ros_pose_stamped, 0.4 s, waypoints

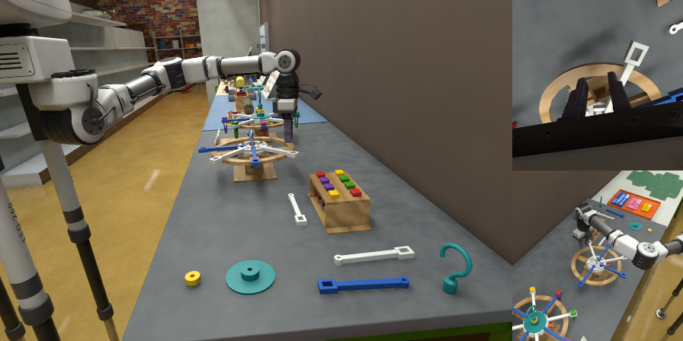R 784 135 132, -1 1 -100, -40 -92 -1, 30. Base. Camera 497 -791 402, 18 92 -36, 98 -21 -6
pose: {position: {x: 0.7836, y: 0.1347, z: 0.1321}, orientation: {x: -0.979, y: 0.204, z: 0.004, w: 0.005}}
gripper: {position: 0.0299}
base: {forward: 0.0000, left: 0.0000, turn_left: 0.000}

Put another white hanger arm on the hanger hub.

pose: {position: {x: 0.7636, y: 0.0436, z: 0.1312}, orientation: {x: -0.977, y: -0.213, z: 0.001, w: 0.004}}
